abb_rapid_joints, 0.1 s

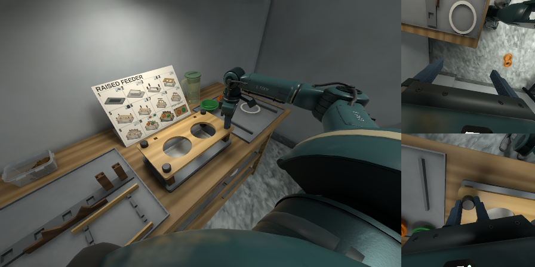R joints 71 69 -72 89 -97 90 165, 462 -437 125, 0 0 -100, -56 83 0, 29. L joints 110 104 -81 131 106 -114 131, 242 413 278, 1 0 -100, -98 -18 -1, 110. Torso joints 399. Base. Head -34 42. Camera 99 -47 534, 62 -41 -67, -56 -83 0
T_ROB_R: MoveAbsJ [70.6,69.3,-72.1,88.8,-96.9,89.7,164.5], vmax, fine, tool0;
T_ROB_R: g_MoveTo 28.9;
T_ROB_L: MoveAbsJ [110.1,103.8,-81.2,131.4,105.7,-113.8,130.7], vmax, fine, tool0;
T_ROB_L: g_MoveTo 110.0;
Set_torso [399.2];
Set_base [0.0,0.0,0.0];
Set_head [-33.8,42.0];

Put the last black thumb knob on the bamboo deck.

T_ROB_R: g_MoveTo 43.9;
Set_base [-0.1,0.0,0.0];
